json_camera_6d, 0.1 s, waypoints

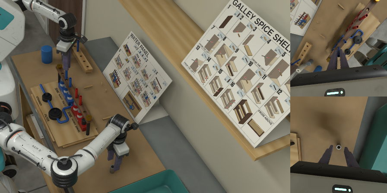R -136 287 1656, -15 71 69, 49 66 -57, 48. L -374 -144 1830, -15 70 69, -27 64 -71, 11. Base. Camera 1452, 15 -70 -69
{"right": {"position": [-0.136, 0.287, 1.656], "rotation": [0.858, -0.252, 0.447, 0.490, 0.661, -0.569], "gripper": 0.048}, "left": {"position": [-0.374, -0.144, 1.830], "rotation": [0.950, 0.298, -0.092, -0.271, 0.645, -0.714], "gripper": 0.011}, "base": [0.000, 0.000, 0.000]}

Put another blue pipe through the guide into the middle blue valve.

{"right": {"position": [-0.136, 0.287, 1.655], "rotation": [0.863, -0.247, 0.441, 0.483, 0.663, -0.572], "gripper": 0.048}, "left": {"position": [-0.374, -0.142, 1.832], "rotation": [0.951, 0.293, -0.098, -0.272, 0.642, -0.717], "gripper": 0.000}, "base": [0.000, 0.000, 0.001]}
